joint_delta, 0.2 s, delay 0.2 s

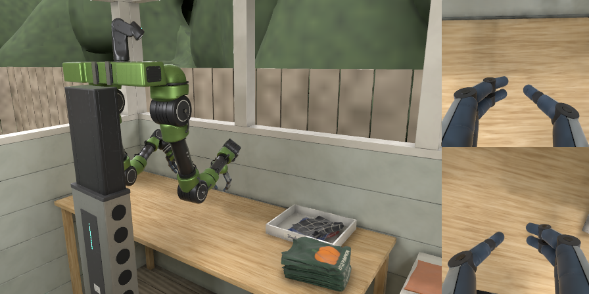R joints -10 12 103 44 -110 93, 517 -64 987, 13 5 -99, 38 -93 0, 34, tips 0 -26 145, 12 25 147, -12 25 147. L joints 19 4 112 46 -105 77, 537 280 1002, 41 2 -91, -4 -100 -3, 24, tips 0 21 145, 12 -20 146, -12 -20 146. Torso joints 717. Base. Camera -801 -1274 1659, 72 65 -25, 67 -74 -2

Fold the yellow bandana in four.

R499500501499500501501t500501500i500501500m500500500 L501500501501499500501i500499500m500500500 B488600537
